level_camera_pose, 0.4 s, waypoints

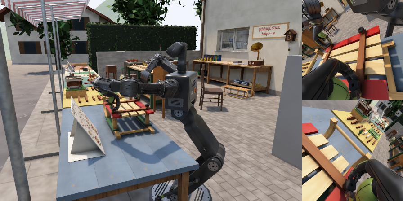R -121 411 1681, -1 100 0, -58 0 82, 24, tips 14 27 124, 24 67 125, 6 66 125, -10 43 56, -22 42 51. L -253 411 1359, 0 100 1, -61 1 -79, 23, tips 17 -27 124, 24 -65 126, 5 -66 126, -10 -43 56, -22 -42 51. Base. Camera 592, 0 25 97, 100 0 0
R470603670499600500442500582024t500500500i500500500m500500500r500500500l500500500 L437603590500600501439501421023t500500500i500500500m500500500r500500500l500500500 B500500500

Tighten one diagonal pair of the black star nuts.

R469603670499600500519500598009t506535485i498482494m500483493 L436603590500600501400500490008t500465485i497520493m500519492r500500499
